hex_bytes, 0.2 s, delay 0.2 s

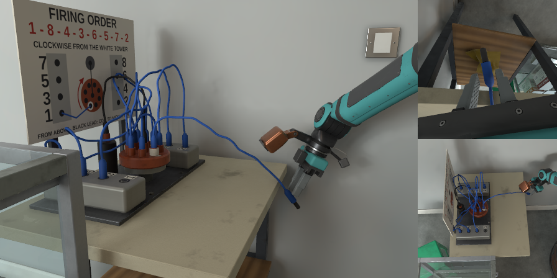R 251 366 943, -42 91 2, 6 5 -100, 29. Camera 1142, 0 22 97, 100 0 0

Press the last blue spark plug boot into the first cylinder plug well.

7F8801814800800800BC7
